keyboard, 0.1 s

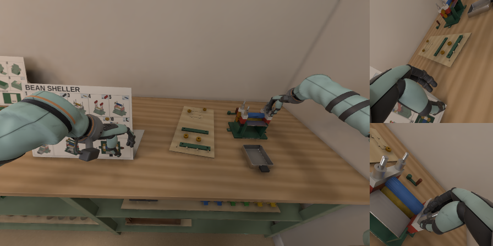R 434 326 505, -1 100 0, 0 0 100, 11, tips 12 27 105, 19 49 105, 5 51 105. L -175 313 250, 0 100 0, -44 0 -90, 30, tips 12 -18 105, 20 -61 105, 5 -61 105. Base. Camera 475, 3 63 78, 100 -4 0

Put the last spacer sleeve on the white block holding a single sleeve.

R> x11 thumb 1 -5 2 index 0 2 2 middle 0 2 0 L> x1
